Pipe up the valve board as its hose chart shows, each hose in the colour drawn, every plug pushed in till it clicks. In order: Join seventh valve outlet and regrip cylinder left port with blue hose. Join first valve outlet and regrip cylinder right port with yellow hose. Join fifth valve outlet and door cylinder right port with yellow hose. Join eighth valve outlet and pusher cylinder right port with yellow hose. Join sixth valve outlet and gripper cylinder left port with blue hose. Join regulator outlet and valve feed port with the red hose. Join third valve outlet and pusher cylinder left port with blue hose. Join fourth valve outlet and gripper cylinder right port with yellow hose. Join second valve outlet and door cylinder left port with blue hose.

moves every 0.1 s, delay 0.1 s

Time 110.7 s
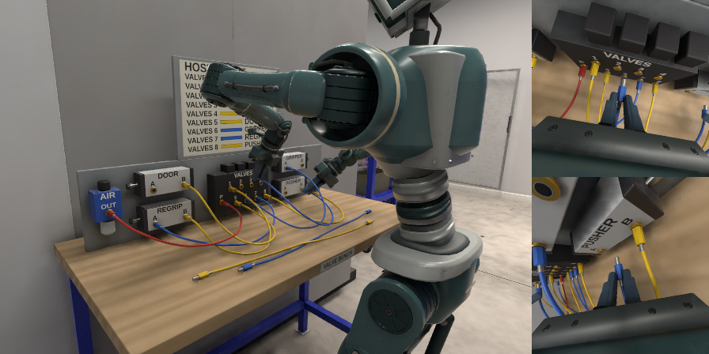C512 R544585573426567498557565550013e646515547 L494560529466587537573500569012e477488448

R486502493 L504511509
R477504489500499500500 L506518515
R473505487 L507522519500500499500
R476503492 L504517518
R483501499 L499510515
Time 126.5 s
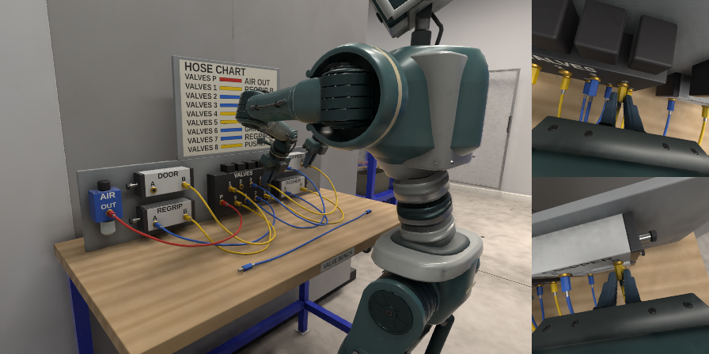C512 R545562590468588535574500567013e633495553 L501570551467588535573500568012e495502464

hold
R497500503 L497500503
R500500500 L500500499
R500500499 L501500499
hold
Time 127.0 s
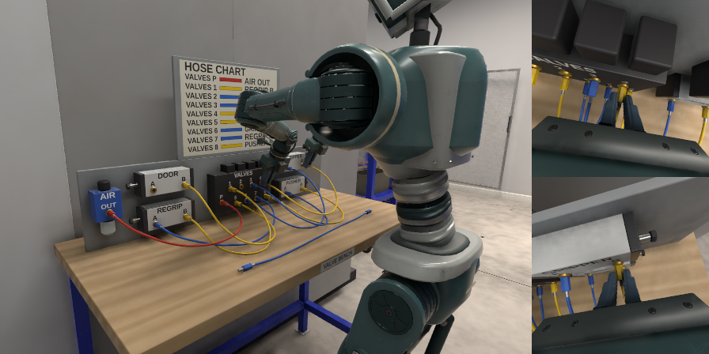C512 R545562590467588535574500567013e634495553 L501570551467587536573499568012e494501464

hold
R500500500500500500515 L500499499500500500514
R500500500500500500508 L501499499500500500508
hold
hold
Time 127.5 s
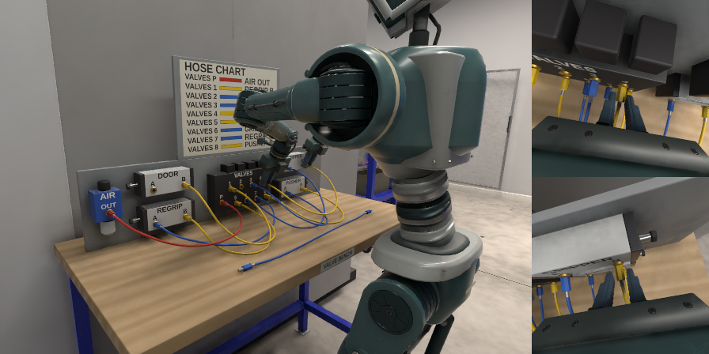C512 R545562590467588536574500567021e634495553 L501570551467587537573499568020e494501464

R502496498 L500496499
R504488496 L503488496
R509480492500503500500 L504481487500497500500
R516477486500507500500 L504478474500492500500
R521482484500512500500 L501484463500487500500
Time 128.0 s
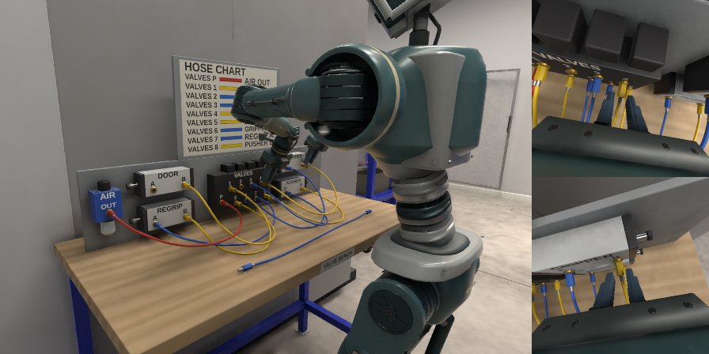C512 R549555588469587537576500565021e639492551 L503564547465587535571499571020e490495461

R521494485500516500500 L497496458500484500500
R521503486500518500500 L494505456499482500500
R521506486500518500500 L493507456499481500500
R522506486499518500500 L494507456500481500500
R522507485499518500500 L494508455500481500500
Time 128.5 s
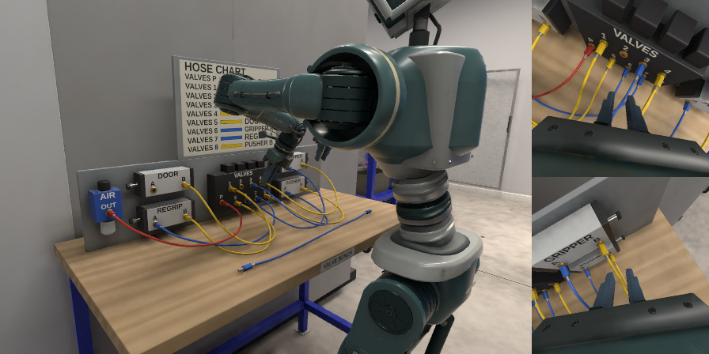C512 R561553579481587545592500538021e645493550 L501563523456587523545499589020e481493453

R521508485500518499500 L494509455499481500500
R521509486500518499500e500500500 L494509456499481499500
R521510486500518500500e502499499 L494509456499481500500
R521510486500518500500 L494510456499481500500
R521511485499518499500 L495510456499482500500
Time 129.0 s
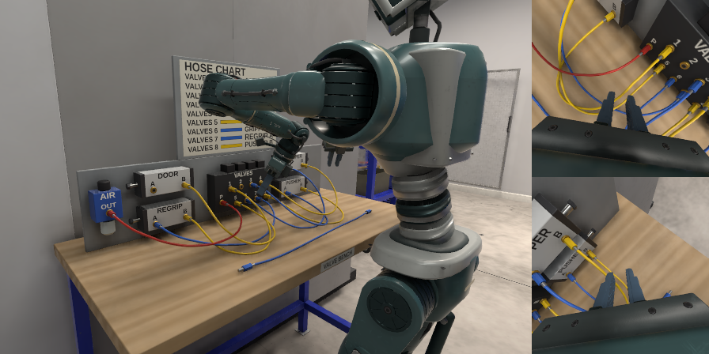C512 R573558571498587549600500504021e647494549 L497568499451587506511499599020e474495445

R521511485499518500500 L495509458500482500500
R521513485500518500500 L495510457500481500500
R521515485500518499500 L495510456499481500500
R522517484500518499500 L495510455499482500500
R522519483500518500500 L495510454499482500500
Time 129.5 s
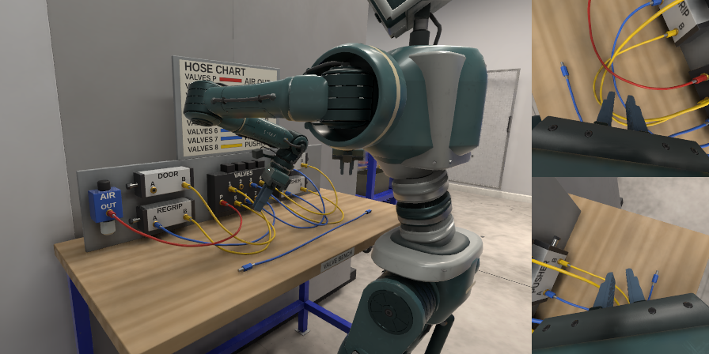C512 R585565563516587547595499469021e647497549 L495573474452587489475499597020e467500434

R523521484500518500500 L496510454500482500500e489507474
R523523483500518500500 L496510454500482500500e490507472
R523524483500518500500 L496512454499482500500e490507470
R522527483500518499500 L496513453499482500500
R517528487500514499500 L497516464500486500500
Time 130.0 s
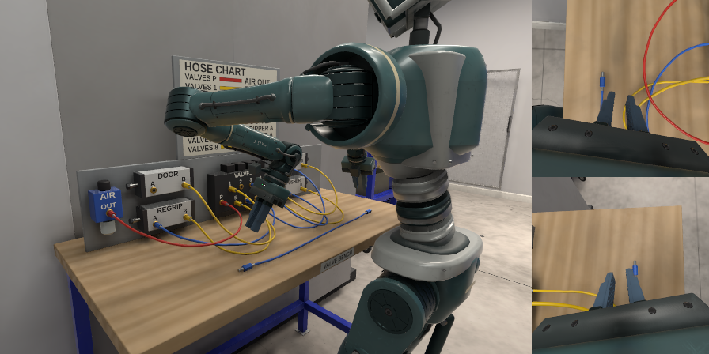C512 R597577553531587539579500439021e648502549 L492579449458587473444499583020e461504417

R509526493500507500500 L498521482500493500500
R503521497 L500520494500497500500
R501513500 L500513499
R500506500 L500505500
hold
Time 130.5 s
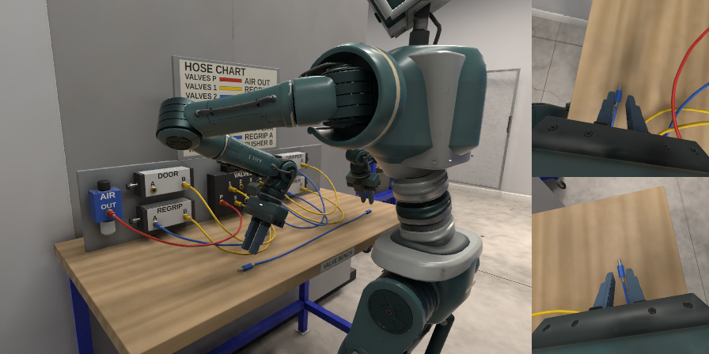C512 R601588551535587536573499431021e646506549 L491588441461587469435499576020e461509414

hold
hold
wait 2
R500508502500501500500 L501509501
R500517503 L501517502499499500500
R500520502500501500500 L501520502
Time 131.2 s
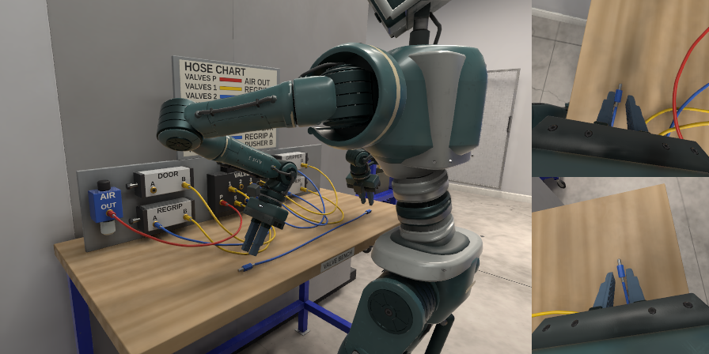C512 R601591551535587536572499431021e645507549 L492590441462587468435499576020e462511415

R501519501 L501519501
R500514500 L501514499
R500509500 L500509500
R500504500
R500502500 L500501500
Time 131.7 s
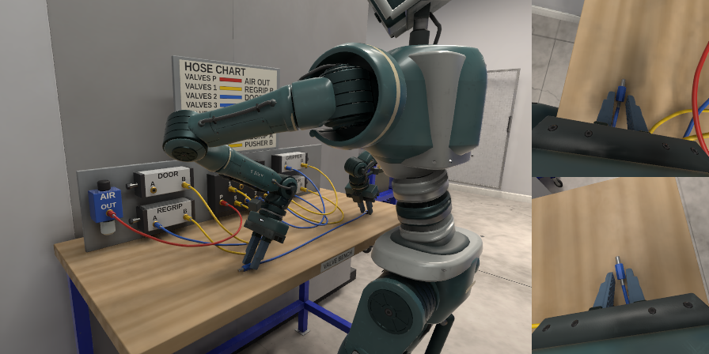C512 R601598551535586536571500430021e642510549 L492598442462586467435500576020e463515417

hold
R500502500499500500480 L500502500501500500479
Re498498501
hold
hold
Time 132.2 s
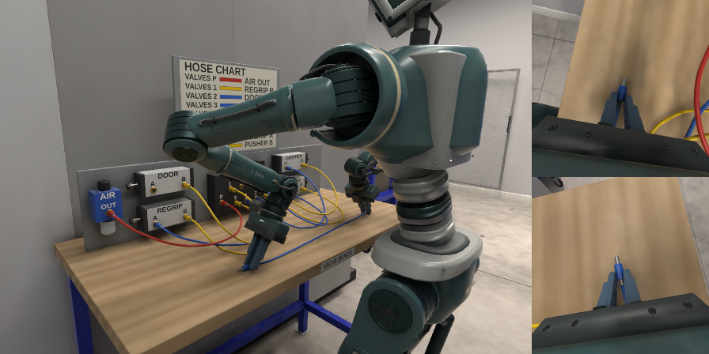C512 R601598551535587536571500430013e642510550 L492598441462587468435499576013e463515417

hold
hold
R501492498 L498492502
R499481498 L498480503
R492465498500497500500 L496465502500503500500
R486454495500493500500 L492455503499507500500
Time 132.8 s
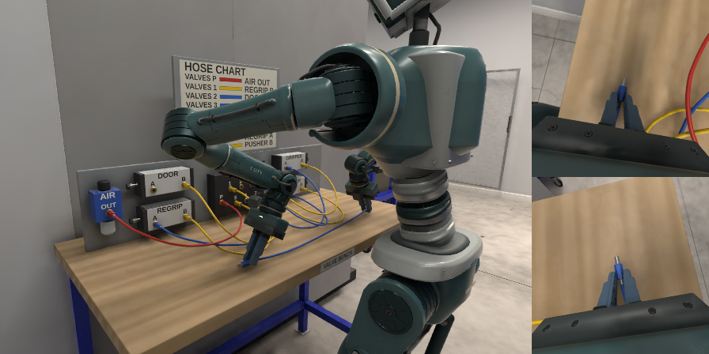C512 R600593551535587535572499431013e644506549 L492592442461587469435499576012e461510415

R477453494500489500500 L485454505499511500500
R469456493500485500500 L479458506500515500500
R464460492500482499500e476484508 L475461507500518500500e495468478
R462464492500481499500 L474465507499519501500e497470475
R461469492500482500500 L474471508499519501500
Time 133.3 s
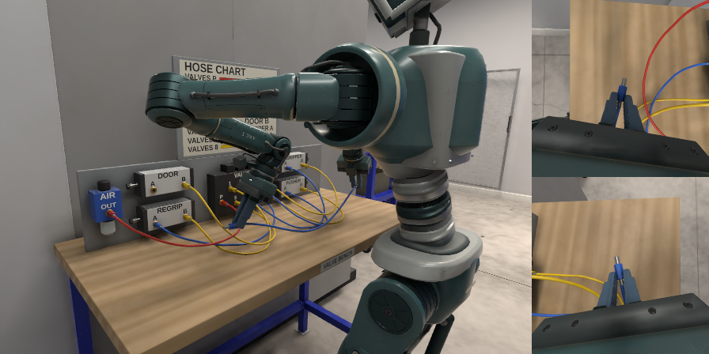C512 R587570548526587542586499449013e639500551 L483570445456587479455499589012e459496406

R461474491500482500500 L474475508500519500500
R461480491500481500500 L474480508500519500500
R460484491500481501500 L474485508500519500500
R461490491500482501500 L475491508500518500500
R460494491500481500500 L475494508500519500500
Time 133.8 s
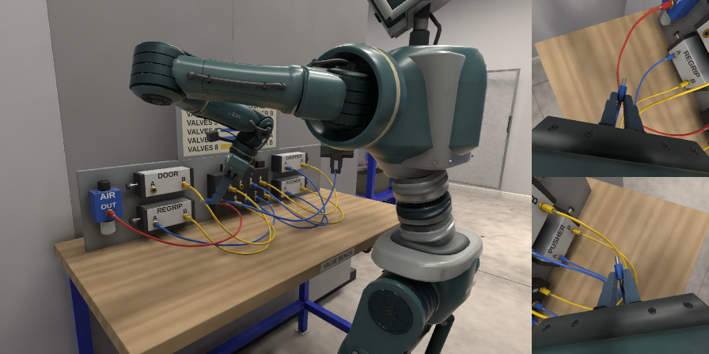C512 R563556543507587549599500486013e620493554 L467557450451587497493500600012e460487387

R460497490500481500500 L475497508500519500500
R460499490500481501500 L475499507500519500500
R460500490500481501500 L475499507500519500500
R460500490499481500500 L475498508500519500500
R458501489500481500500 L473495508500519500500
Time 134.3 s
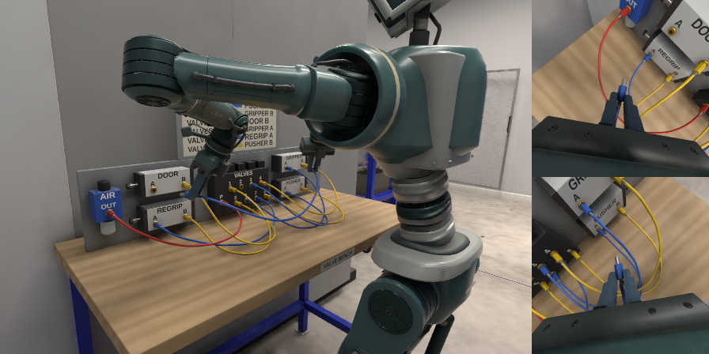C512 R540555537489587548597499523013e605492552 L453555454453587515530500595012e463489374

R455501488500481501500 L472492509501519500500
R453501487500481501500e471496491 L470488509501519500500
R452502487500482500500e471498490 L469485508500519501500e504496491
R449503488500481500500 L468483510500519501500
R450504490500483501500 L468486511500518500500
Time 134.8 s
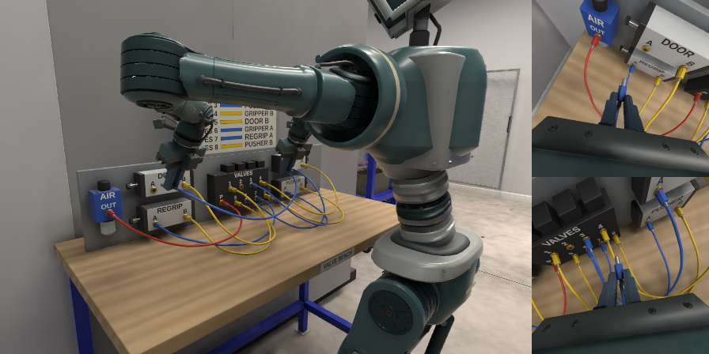C512 R514556530473587541583499556013e589492547 L437549459461587531562499579012e465488368

R461509499500489501500 L474497513500512500500
R475513508500495501500 L481508514500505501500
R488511510500498501500 L489510511499502501500
R496506507 L495505506
R499502503
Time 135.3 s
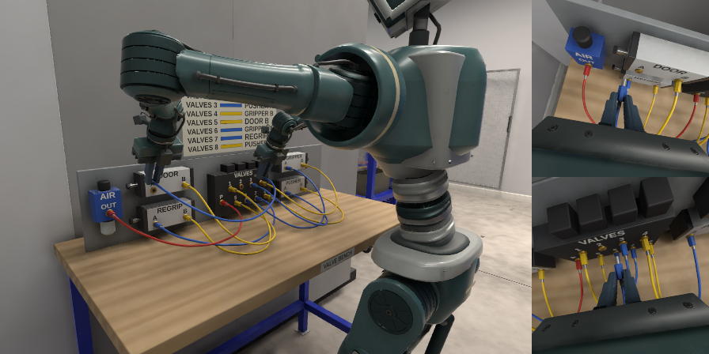C512 R499562531467587536574500568013e582496544 L425549465466587536573500568012e463487374

L500501500
hold
hold
hold
hold
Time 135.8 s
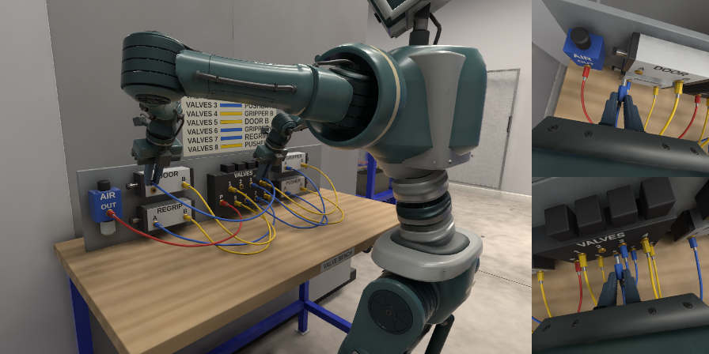C512 R499562532467587536574500567013e582496544 L425550466466587536573500568012e463487374

hold
hold
hold
hold
hold
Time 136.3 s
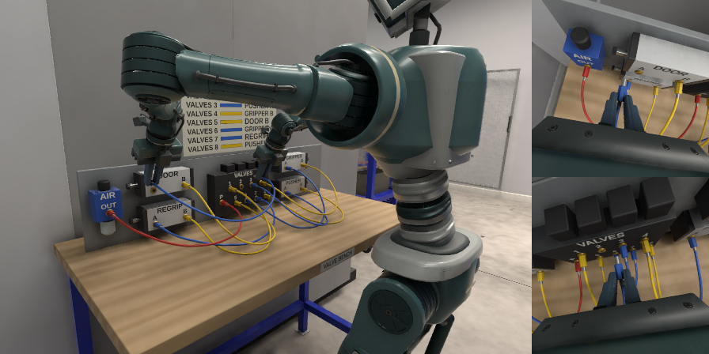C512 R499562532467587536574500567013e582496544 L425550465466587536573500568012e463487374

R496505498 L502504504
R490511497 L504510509
R484518495 L506518515
R479522494 L507523520
R481517498 L504518519
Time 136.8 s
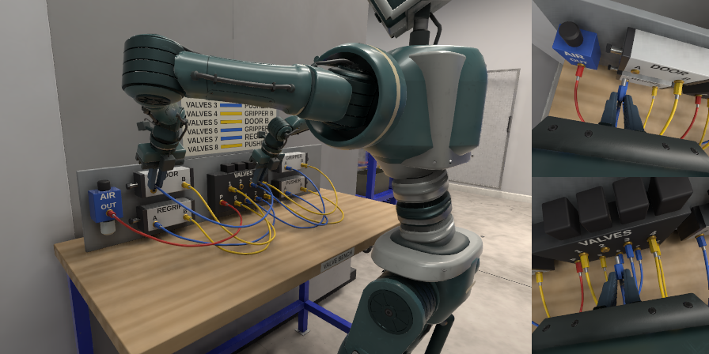C512 R495567530467587536574500567013e578499542 L427554469466587536573500568012e461488379

R486510502 L499510515e497497516
R491504504 L496503510
R494501505 L495500507
R495499505 L496500505
R496499504 L496499505
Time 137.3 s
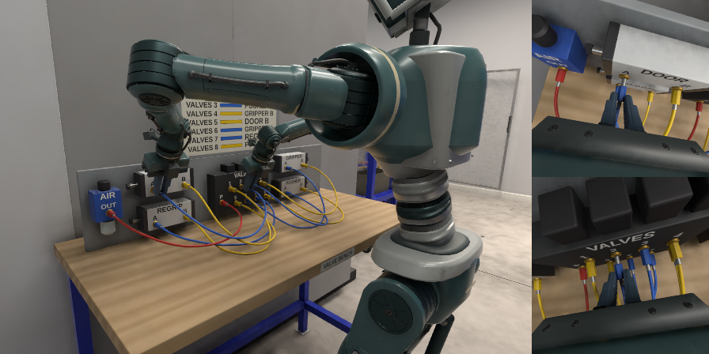C512 R487572531467587536574500567013e572503537 L426560477466587536573500569012e459488388

R497499504
L498499503
hold
hold
R496499505 L497500504501500500500
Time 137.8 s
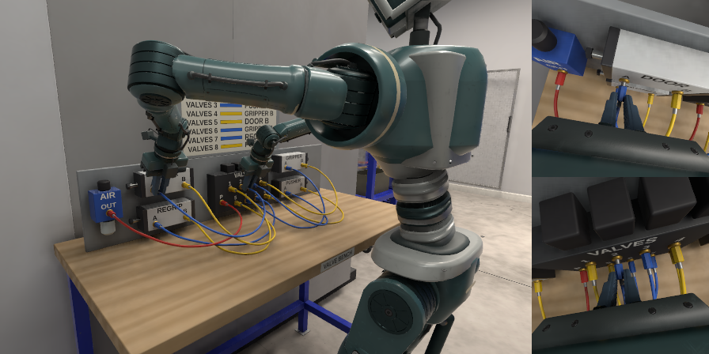C512 R486572532467588536574500567013e572503537 L425560478466587536573500569012e459488389

R493499508 L494500508
R492499509 L492500509
R491499510 L491500510
R492500509 L493500509
L493500508
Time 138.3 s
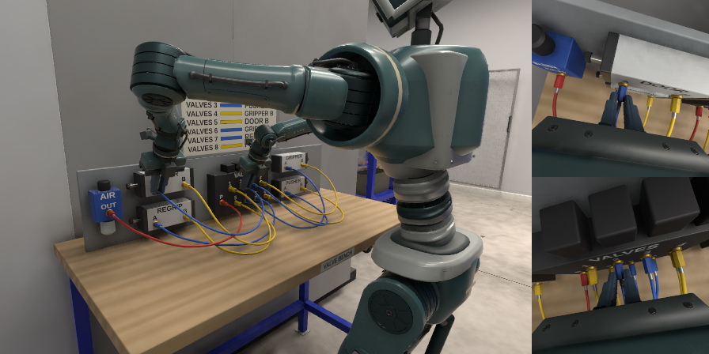C512 R485572533468588535574500567013e571503536 L424560479467588535573499569012e459488391

hold
hold
R497500503 L497500503
R500500500 L500500500
R501500499 L501500500
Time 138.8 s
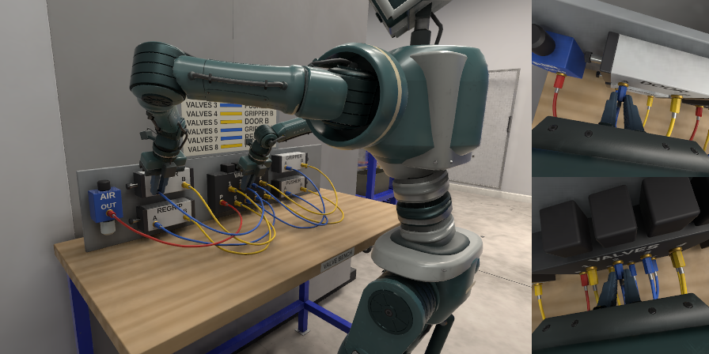C512 R485572533467587536574500567013e572503537 L424560479467587536573500569012e459488390

L501499500
hold
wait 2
R501499500500500500515 L501499500500501500515
R501499500500500500508 L501499500500500500508
hold
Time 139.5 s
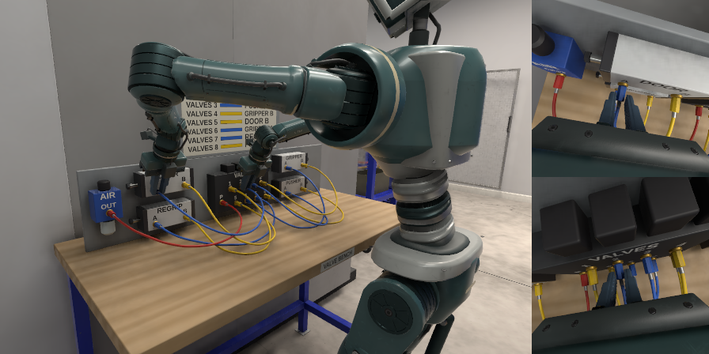C512 R485572533467587536574500567020e572503537 L424560479467587536573499568020e459488390

R500500500
R500499500 L500499499
R502492497 L502492497
R506482494 L505482493
R512469492 L507472486
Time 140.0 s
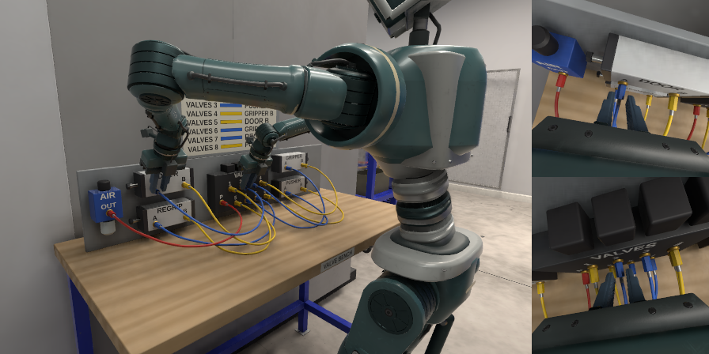C512 R486568532467587536574500567021e573500538 L426556477466587536573499569020e460487387

R519459490499500500529 L508465480500500500529
R526456490499500499500 L508466474
R531457490499500498540 L507470469499500499540
R534461487497500497540 L509474465497500497540
R537464484495500496540 L513477461495500496540
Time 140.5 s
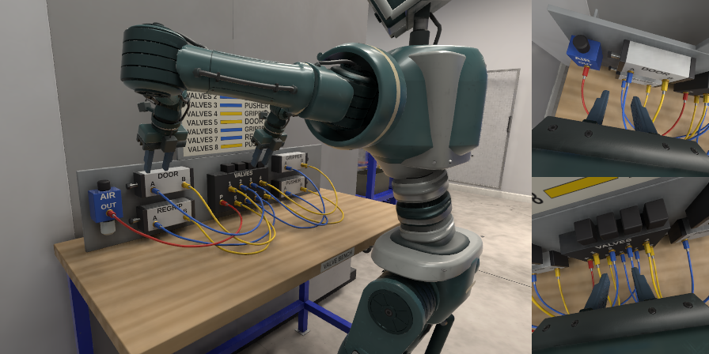C512 R501545526468588534574501568049e583487544 L430538462468588535573499569048e464485370

R541469480494500494500 L517479457494500495500
R542473477493500493500 L520482455492500493500
R542475476492500492500 L521484455491500492500
R540477477492500492500 L521486457492500493500
R531483482494500494500 L517490467494500494500
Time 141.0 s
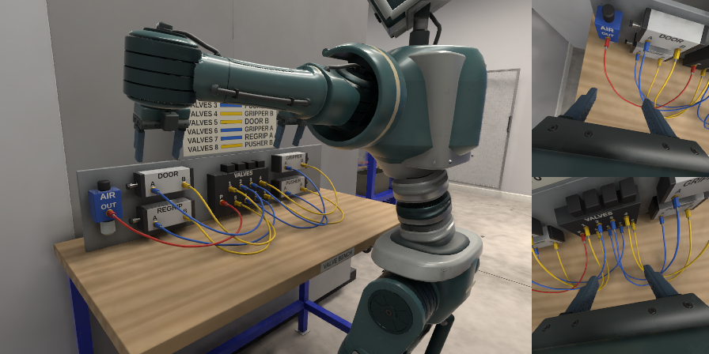C512 R524529515479595523573500568080e595479548 L441528438478595523573500568079e472491354

R521489487496500496500 L511493477495500496500
R510495493 L505496489497500498500
R503498498499500498500
hold
hold
